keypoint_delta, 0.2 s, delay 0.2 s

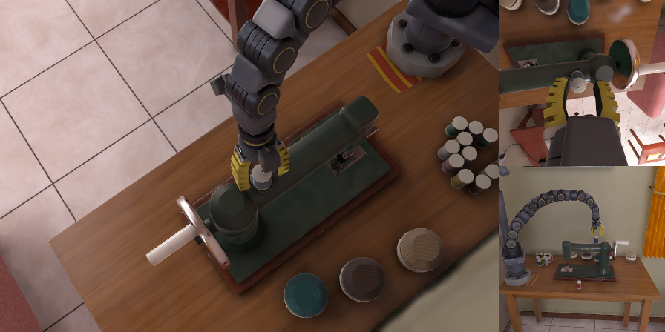R -8 657 206, 4 97 -25, -91 -7 -41, 38. Camera 941, -4 95 31, 100 4 0

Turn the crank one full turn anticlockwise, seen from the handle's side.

R503492448438509528454492523
